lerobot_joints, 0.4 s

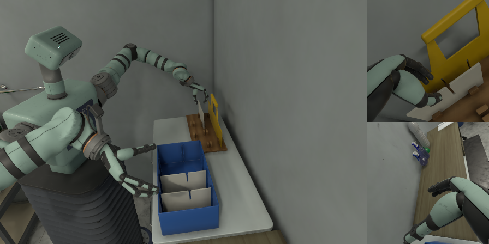R joints 77 91 -44 126 -147 90 -35, 535 -282 367, 83 49 -28, 32 -81 -49, 81, tips 13 -10 103, 18 89 104, 3 90 105. L joints 103 114 -117 105 -102 35 -148, 450 523 130, 8 -19 -98, -93 -37 -1, 28, tips 13 -19 104, 18 -60 105, 4 -60 105. Torso joints 252. Base. Camera 736 -641 715, -28 82 -51, 96 28 -7
{"right_j1.pos": 77.5, "right_j2.pos": 90.6, "right_j3.pos": -43.7, "right_j4.pos": 125.5, "right_j5.pos": -147.2, "right_j6.pos": 89.7, "right_j7.pos": -35.2, "right_grip.pos": 100, "right_thumb_x.pos": 12.6, "right_thumb_y.pos": -10.4, "right_thumb_z.pos": 103.3, "right_index_x.pos": 17.8, "right_index_y.pos": 89.0, "right_index_z.pos": 104.3, "right_middle_x.pos": 3.4, "right_middle_y.pos": 89.7, "right_middle_z.pos": 105.3, "left_j1.pos": 103.3, "left_j2.pos": 113.7, "left_j3.pos": -117.1, "left_j4.pos": 104.7, "left_j5.pos": -101.6, "left_j6.pos": 35.4, "left_j7.pos": -148.2, "left_grip.pos": 35, "left_thumb_x.pos": 12.7, "left_thumb_y.pos": -18.9, "left_thumb_z.pos": 104.4, "left_index_x.pos": 17.8, "left_index_y.pos": -59.9, "left_index_z.pos": 105.2, "left_middle_x.pos": 3.7, "left_middle_y.pos": -59.9, "left_middle_z.pos": 105.5, "t1.pos": 251.6, "forward.pos": 0.0, "left.pos": 0.0, "turn_left.pos": 0.0}

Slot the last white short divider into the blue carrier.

{"right_j1.pos": 77.4, "right_j2.pos": 90.7, "right_j3.pos": -43.6, "right_j4.pos": 125.6, "right_j5.pos": -147.1, "right_j6.pos": 89.7, "right_j7.pos": -35.1, "right_grip.pos": 100, "right_thumb_x.pos": 12.6, "right_thumb_y.pos": -10.3, "right_thumb_z.pos": 103.3, "right_index_x.pos": 17.8, "right_index_y.pos": 89.0, "right_index_z.pos": 104.3, "right_middle_x.pos": 3.4, "right_middle_y.pos": 89.6, "right_middle_z.pos": 105.3, "left_j1.pos": 98.1, "left_j2.pos": 109.6, "left_j3.pos": -120.3, "left_j4.pos": 103.3, "left_j5.pos": -103.7, "left_j6.pos": 26.2, "left_j7.pos": -140.3, "left_grip.pos": 19, "left_thumb_x.pos": 12.8, "left_thumb_y.pos": -25.4, "left_thumb_z.pos": 104.4, "left_index_x.pos": 17.8, "left_index_y.pos": -52.5, "left_index_z.pos": 105.3, "left_middle_x.pos": 3.7, "left_middle_y.pos": -51.2, "left_middle_z.pos": 105.5, "t1.pos": 251.6, "forward.pos": 0.0, "left.pos": 0.0, "turn_left.pos": 0.0}
